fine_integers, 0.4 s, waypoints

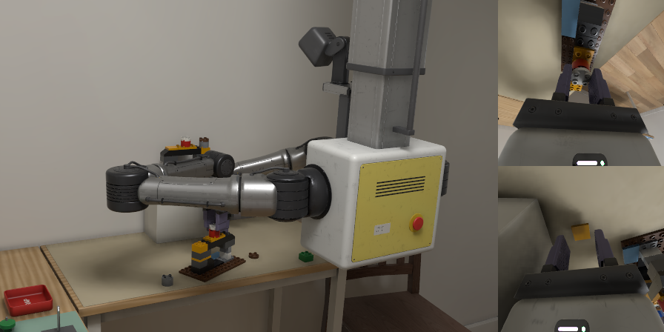R 552 121 48, 0 1 -100, -99 -16 0, 44. L 387 223 134, 0 0 -100, -92 -39 0, 30. Base. Camera -1098 1057 734, 82 -52 -24, -52 -85 5
55215,12112,4793,-23890,20362,87,4355,38708,22276,13356,-26227,17284,55,3031,0,0,0

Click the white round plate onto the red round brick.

55227,12112,3661,-23890,20362,88,4355,38743,22286,12017,-26226,17281,50,0,0,5,-2
